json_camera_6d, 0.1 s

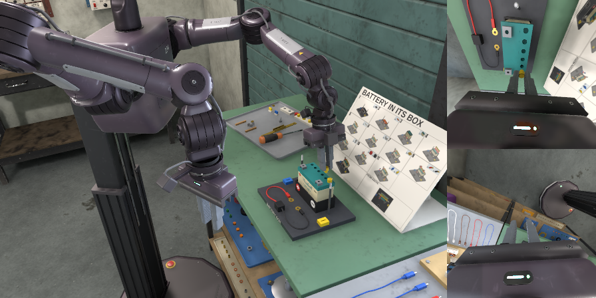R -23 142 766, 8 84 53, -75 -30 59, 21. L 303 48 1125, 15 93 35, 94 -24 24, 12. Base. Camera 814, -8 -85 -52
{"right": {"position": [-0.023, 0.142, 0.766], "rotation": [-0.654, 0.446, -0.611, -0.753, -0.298, 0.587], "gripper": 0.021}, "left": {"position": [0.303, 0.048, 1.125], "rotation": [-0.305, -0.290, 0.907, 0.941, -0.240, 0.240], "gripper": 0.012}, "base": [0.000, 0.000, 0.000]}

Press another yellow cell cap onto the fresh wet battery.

{"right": {"position": [-0.023, 0.142, 0.766], "rotation": [-0.654, 0.446, -0.612, -0.753, -0.298, 0.587], "gripper": 0.021}, "left": {"position": [0.303, 0.048, 1.125], "rotation": [-0.305, -0.290, 0.907, 0.941, -0.240, 0.240], "gripper": 0.000}, "base": [0.000, 0.000, 0.000]}
